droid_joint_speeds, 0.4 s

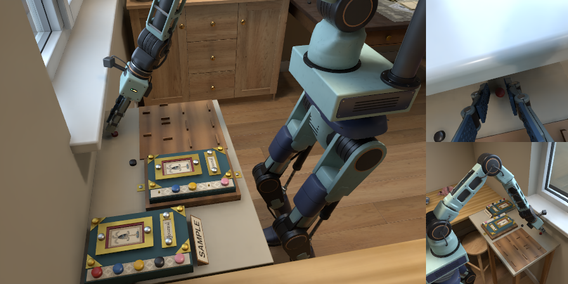R joints -1 51 -15 106 123 17 -125, 643 -99 46, 54 -1 -84, -2 -100 0, 31. Torso joints 408. Base. Camera 509 729 632, -16 -75 -65, -98 21 0

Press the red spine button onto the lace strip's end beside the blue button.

[-0.04, 0.06, -0.05, -0.01, 0.07, 0.05, -0.03, 0.78, -0.001, 0.000, 0.000, 0.000]
